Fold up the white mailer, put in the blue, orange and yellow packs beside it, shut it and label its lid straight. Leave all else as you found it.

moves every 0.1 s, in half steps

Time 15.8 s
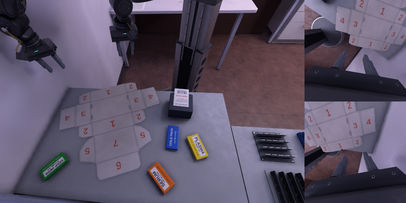C555 R387610375510599503405511472048e409516424 L463610398490599497405490472048e497522350

R497504508 L497498505
L499500502
L503500499
hold
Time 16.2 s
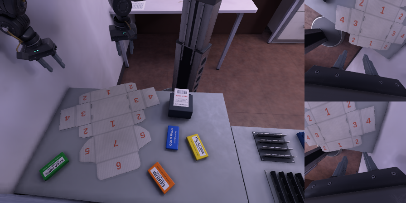C555 R386611376510599503405511472048e408516425 L463610399490599497404490472048e496522351

hold
hold
R499502502e499504502 L499502502e499502502
R500508500e500510500 L500508500
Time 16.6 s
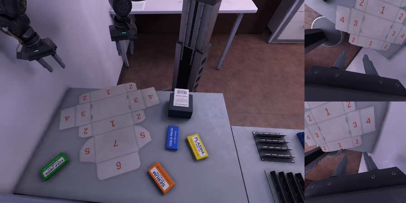C555 R386611377510599503405511472048e408516425 L463610399490599497404490472048e496522351

R501518498e499520502 L501518498e499518502
R501528498e500528500 L501528498e500528500
R502540501e499540502 L500540500e500540500
R500546500e500546500 L500546500e500546500
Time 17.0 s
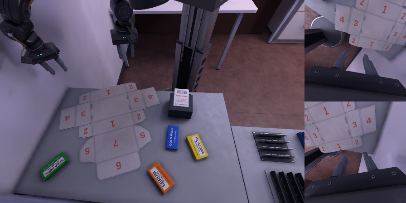C555 R386616376510599503405511472048e408522425 L463616399490599497404490472048e496527351

R499556502e501556498 L500556500e499556502
R500556500e501556498 L500558500e499556502
R500554500e501552498 L500554500e499552502
R501546498e500546500 L500546500e500546500
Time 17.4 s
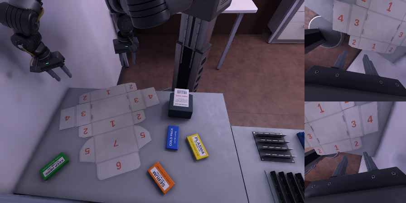C555 R386628377510599503405511472048e408533425 L463627399490599497404490472048e496538351

R500546500e500546500 L500546500e500546500
R500546500e500546500 L502546501e500548500
R500548500e500548500 L502546501e500548500
R500546500e500546500 L500546500e500548500
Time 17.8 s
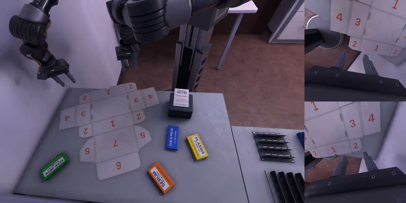C555 R386637376510599503405511472048e408542425 L463637399490599497404490472048e496548351

R502544501e499544502 L500544500e500544500
R502540501e499542502 L500542500e500542500
R500538500e500540500 L500538500e500540500
R500540500e500542500 L500542500e500542500
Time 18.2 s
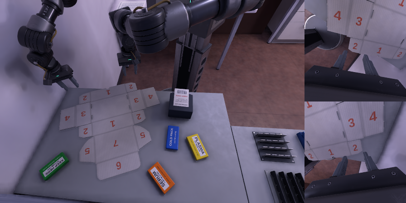C555 R386646377510599503405511472048e408551425 L463645399490599497404490472048e496557351

R500544500e500544500 L501544498e500544500
R500544500e500544500 L501544498e500544500
R500542500e500542500 L500542500e500542500
R500542500e500542500 L502542501e499542502
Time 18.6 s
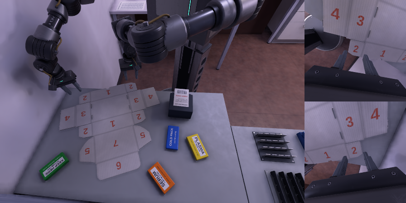C555 R386655377510599503405511472048e408560425 L463654399490599497404490472048e496565351

R500544500e500544500 L502544501e499544502
R500546500e500548500 L500546500e500548500
R501544498e499546502 L500544500e500546500
R500540500e498542503 L500540500e500542500
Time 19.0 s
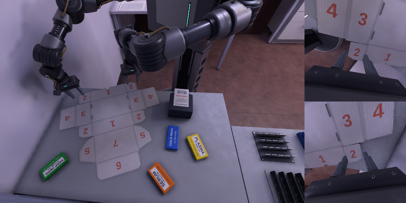C555 R386664376510599503405511472048e408569425 L463663399490599497404490472048e496575351

R502530501e498534503 L500530500e500534500
R502518501e499520502 L500518500e500522500
Re500508500
hold
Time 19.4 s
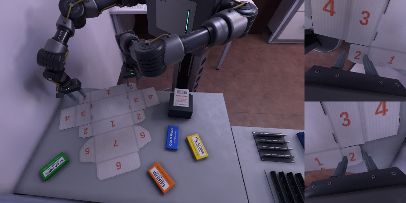C555 R386668377510599503405511472048e408574425 L463668399490599497404490472048e496579351

hold
hold
R502516497 L502520497e499500502
R502530494 L503536495e498498503
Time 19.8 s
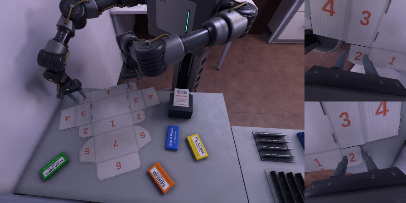C555 R387670376510599503405511472048e408574425 L463670399490599497404490472048e496579351

R503534495 L503538495
R501526498 L499526497
R508516503 L494514498
R514508505 L489506498
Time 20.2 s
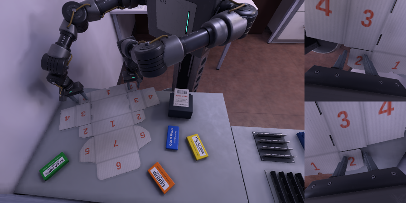C555 R387673376509600503404510472049e409578424 L463674398490599497405490472048e496581351

R516508506 L486504495
R518506505501500498500 L489504495
R524504507501504498500 L504498491500504500500
R532500510502508497500 L520494485500508500500
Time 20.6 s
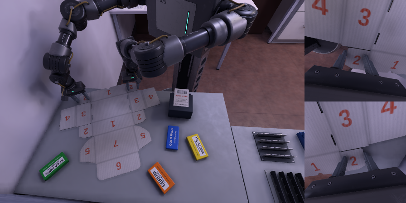C555 R389674377508600502404508474051e407577426 L463674397491600498404490474050e496581351

R541498511501512496500 L532494478499510502500
R544498510501512496500 L537494474499512502500
R544500510501512496500 L534498475499512502500
R537500510501510496500 L527498477499510502500
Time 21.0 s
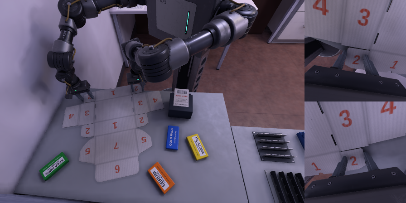C555 R396673378508600501402509482051e404576430 L471674392491600498402491482050e500580345

R527502506 L514500486501506503500
hold
hold
R509500501
hold
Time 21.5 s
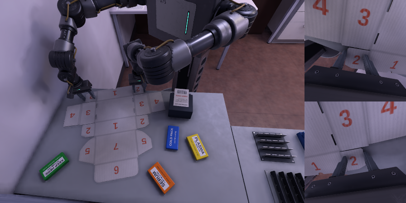C555 R397673379509600501402509484050e403576432 L472674391491600499402491483050e501580342

R503502499 L498500499
R491506496 L509502501
R491506496 L509504501
R499506497 L500504500
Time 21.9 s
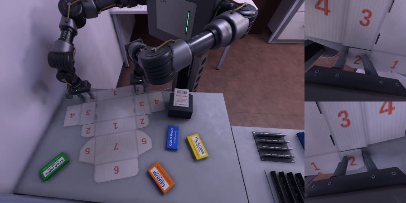C555 R397673379510599502402510483047e404576431 L473674392490599499402489483047e502580342

R507506500 L491506499
R512506501 L487504498
R512502501 L487500498
R510494499 L489494498
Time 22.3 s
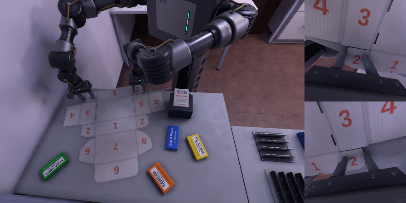C555 R397674379509600501402509484050e404576431 L472674391491600499402491483050e501580342

R512484501 L489484498
R513476502 L489474498
R519470503 L485466497
R524464504 L478460497
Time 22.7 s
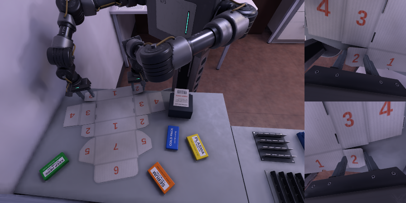C555 R398668379508600501402508484051e403573432 L471669391491600499402491484051e501577342

R531462504 L469458496
R540464505501498496507 L461460493499498504507
R550470507 L452466492
R549472509502500497500 L449470490
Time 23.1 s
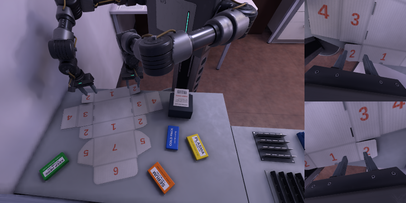C555 R406661380510600501402510483048e402568435 L464661390490600499402490483048e501571343

R550474507502500494500 L450474493499502504500
R554482510502500489500 L448482491498502511500
R552492509502500482500 L450494493496500517500
R548502508505500475500 L452502492495498525500
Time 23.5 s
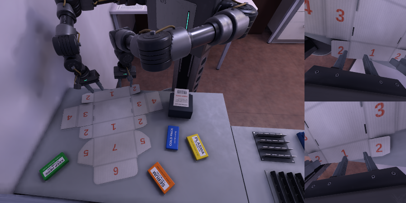C555 R416658382518598503403518483048e401566437 L453658388482598497403482483048e500569345

R534520506505500472500 L466520494495500528500
R519544503505500479500 L482542495497500522500
R509554501 L491554499e498538499
R507552500 L494552498499500502500
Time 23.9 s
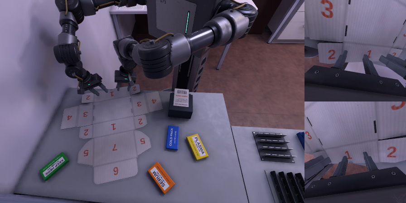C555 R420666382530595506406530484048e401573435 L449666387470595495406470484048e500575344

R506540502499500502500 L496538499
R503526502 L499526502501500498500
R502512501 L500514500
hold
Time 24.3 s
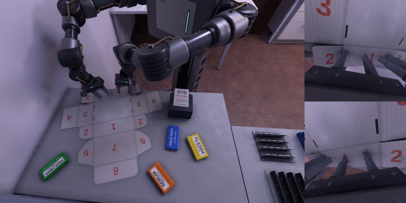C555 R421671383529596505406530484048e402577435 L449671387471596495406471483048e500579345

R494482498499500504500 L507480500499500497500
R483448496499500509500 L519446503501500491500
R470420487497500515500 L533420498502500487500
R462412474497500519500 L547414488503500481500
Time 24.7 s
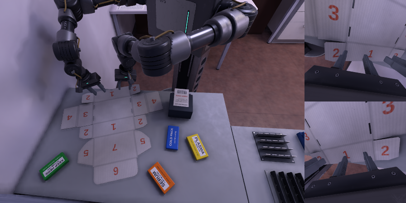C555 R416660381522597504404522484048e401571435 L453660387477597496404477483048e500572344

R462432445497500519500 L557432461503500481500
R466466412497500515500 L562466429503500485500e549460441
R471496389501500510500 L565494404502500489500e565480425
R474504381500500507500 L566502395502500489500
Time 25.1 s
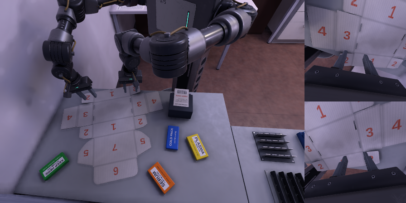C555 R409654363513599503402513483048e411565422 L466654373487599498402487483048e509564333

R482502406500500507500e598518397 L552502419
R489498452498500506500 L527500460501500496500
hold
R495500504
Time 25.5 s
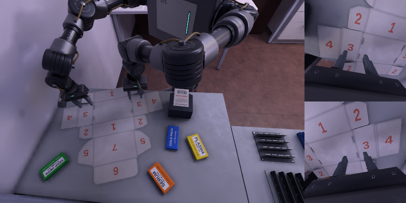C555 R408654354510599502402510484048e424567409 L471654365490599498402489483048e517563325

hold
hold
hold
R504500498 L504500498
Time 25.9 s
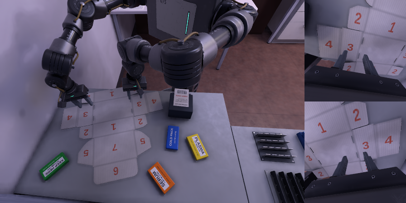C555 R408654354510599502402510483048e424567409 L471654365490599498402490483048e517563326

R504500498 L504500498
R503498495 L503500495
R503498495
L502500497
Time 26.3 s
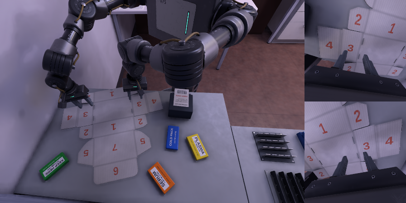C555 R408654353510599502402510483048e425568408 L471654364490599498402490483048e518563325

hold
hold
R480506533500498500500 L475506534499500502500
R460512562 L449512565499498504500
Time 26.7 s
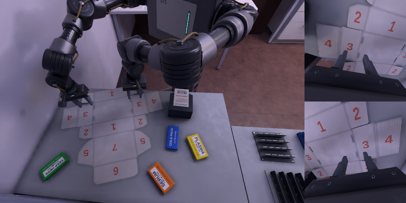C555 R406654356510599503402510483048e423567410 L469655367489599498402489483048e516564326

R447516582498496499500 L433514585499496504500
R446518584 L429514587498496506500
R451526576500496500500 L435522579498496506500
R459536561 L442534565499498509500
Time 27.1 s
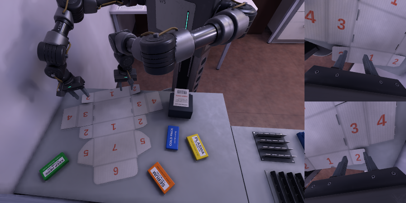C555 R396659372510599502402510480048e409566425 L455659384486599497403485480048e503568341

R469554539 L453554538498498511500
R476564518 L461566515498500511500
R488546504 L477548502e491528513
R497518498 L492520497499500504500
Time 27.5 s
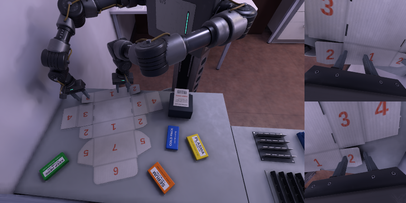C555 R391669376510599503403511480048e407573427 L448669387481598496404480480048e498577348

L501500498
hold
hold
hold
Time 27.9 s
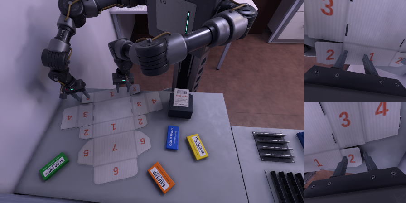C555 R392669376510599502402510480048e407573427 L448669388480598495404479480048e498576348

hold
R498500503 L499500502
R496500502
R496500502 L499500502
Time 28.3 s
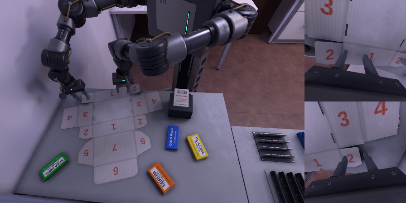C555 R391669376510599502402510480048e406573427 L448669388480598495404479480048e497576348

hold
L498500499
hold
R503500499 L502500501
R507512497 L504510501
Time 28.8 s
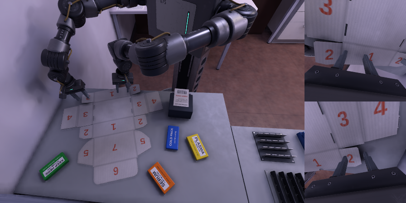C555 R391669376510599502402510480048e407573427 L448669388480598495404479480048e497576348

R512522496 L507522497
R514522497 L505522496
R513514499 L501516498
R513506502
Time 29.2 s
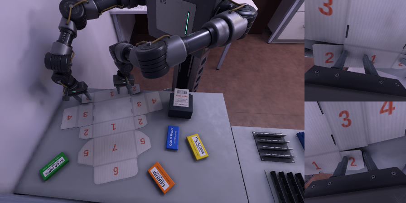C555 R393673376510599503402510480048e407576427 L449672387480598496404479480048e498579348

R514500505 L500506500
R512492503 L500506500
R513486502
R516480501
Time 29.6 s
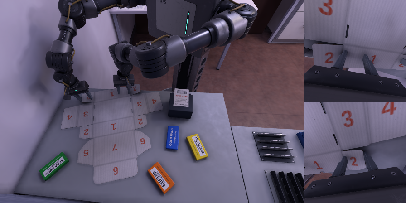C555 R395671376509600502402509481050e406574428 L449672387480598496404480480049e498579348

R521476502
R522474503
R525476505
R533482505
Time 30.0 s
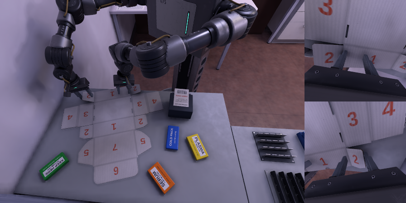C555 R398666377509600502402509480050e405570430 L449672388481598496404480480049e498579348

R539488507501498496500 L496506499501500503500
R545488509500498493500
R547488510502500489500
R548490511505500482500
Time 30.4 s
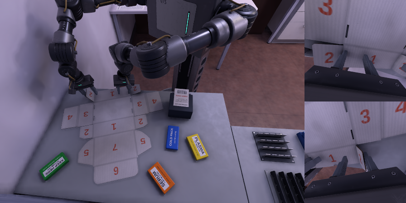C555 R406663379512599503403513480048e403568433 L449672388480598496404480480049e498579348

R548496508505500475500
R545512509505500475500
R539524507505500479500
R527534506
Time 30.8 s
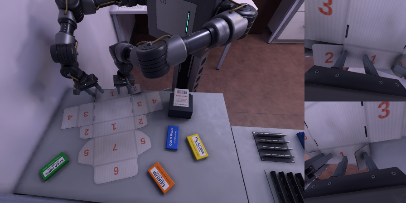C555 R415664380527596506406528480048e403571433 L449672388480598496404480480049e498579348

R515540503 L498504499
R504536501 L498498499
R500526500 L500488500
R500514500 L513472502501500496500
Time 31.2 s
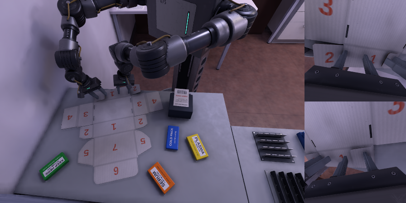C555 R417670381529596506407530480047e403576432 L449671387480598496404479480048e498578348

L532462507502500489500
R499508502500500500500 L555468511503500485500
L575482514503500485500
L581498516
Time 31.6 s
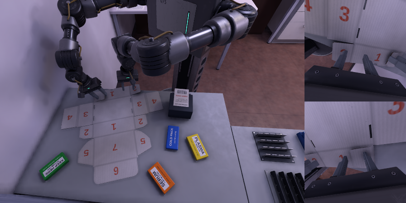C555 R417671381528596506406529480047e403576432 L459665390488599497403488480048e499574345

L570508514
L547516510
L525520505
L511514502
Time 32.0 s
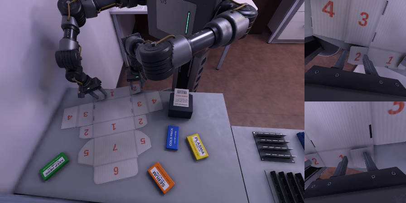C555 R417671381528596506406529480047e403576432 L470668392489599498403489480048e501576343

hold
hold
hold
L494516498
L489530498
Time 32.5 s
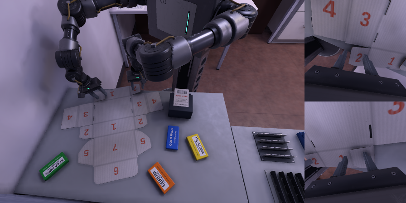C555 R417671381528596506406529480047e403576432 L470669392489599498403489480048e501578343

L489530498
R501508503 L489518498
L488506497
L483500496e497492505
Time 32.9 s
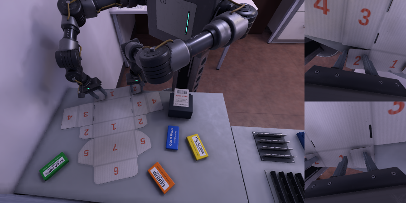C555 R417671381528596506406529480048e403576432 L468673391490599498403489480048e500581344

L485492497
L485484497
R502510501 L485480497
L481474497
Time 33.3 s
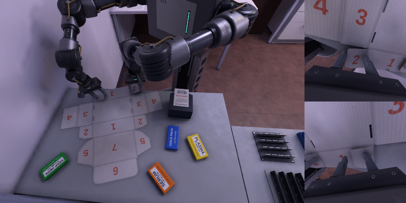C555 R417671381528596505406528480048e403576432 L466671391490599498403490480050e500578344

L479474495
L476476493
L468482493
L462486491
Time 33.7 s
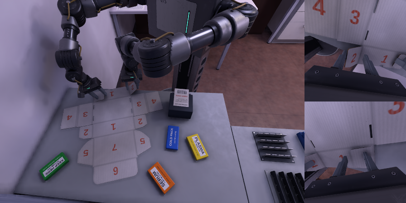C555 R417671381528596506406528480048e403576432 L462666390490599498403490480049e499574345

L455488491499500504500
L450488488499500509500
L450490488498500518500
L452496489495500525500
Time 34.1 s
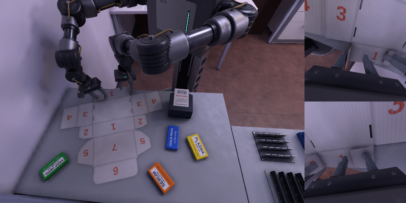C555 R417671381528596506406528480048e403575432 L453663388484599497403484480048e499573346

L455508491495500525500
L458522491495500521500
L471534493
L483540496
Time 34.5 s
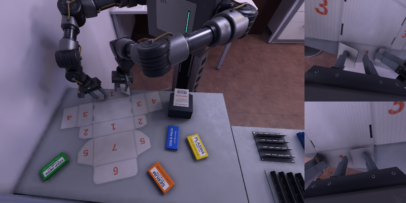C555 R417671381528596506406528480048e403575432 L445666387471595494407470481048e499576346

L494534498501500498500
R503508502 L498522499
R503506502 L500510500
R502500501501500498500 L503500499
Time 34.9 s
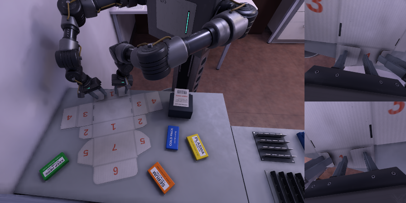C555 R417671381528596506406528480048e403575432 L445671387471596494406471481048e498580347

R493476500501500503500 L511478502499500497500e498476499
R482448498498500506500 L519450503501500491500
R471422493497500512500 L530424506503500485500
R468416486496500517500 L538416501503500481500
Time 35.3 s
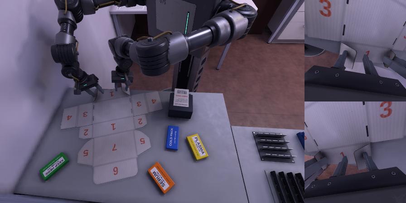C555 R414662380523597505405524480048e402569434 L448662387477597495405476480048e499572346

R472438462498500518500 L544438477504500483500
R477468434498500513500 L547468448503500488500
R482494416499500509500 L549492427501500491500
R484502410500500507500 L548500421503500492500e546490442
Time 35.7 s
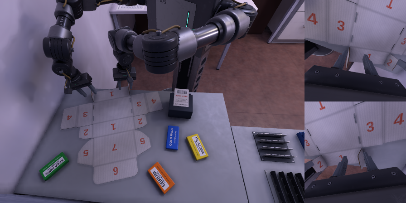C555 R409654369514599503403515480048e409564425 L457654379485599497403485480048e505566338

R486504413500500507500 L548502426502500494500e550488444
R488502422498500506500 L545500434502500494500e545494451
R493500449 L531500458
R497498476498500503500 L512500482
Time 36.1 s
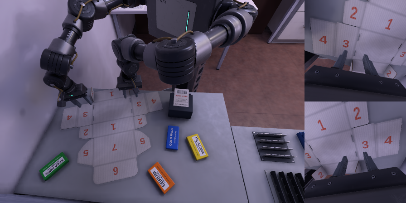C555 R406653354511599503403511480048e425568408 L465654366489599498403489480048e514564328

hold
hold
hold
hold
